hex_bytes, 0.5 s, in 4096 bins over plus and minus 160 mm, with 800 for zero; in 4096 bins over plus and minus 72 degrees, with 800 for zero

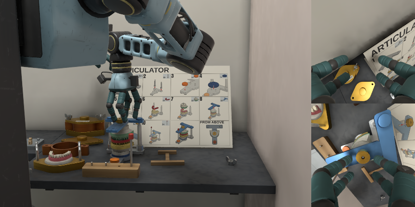R -97 258 1152, 4 100 -3, 50 0 86, 39, tips 19 -28 131, 19 27 131, -19 27 131, -19 -27 131. L -171 129 1409, 31 79 53, 78 11 -62, 49, tips 18 33 116, 19 -33 116, -19 -32 116, -19 32 116. Base. Camera 398, 0 19 98, 100 1 0

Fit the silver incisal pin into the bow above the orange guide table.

5DC5F97397F189E840A848008008008008008008008008008008008008008008008008008008F0800800800800800800800800800800800800800800800
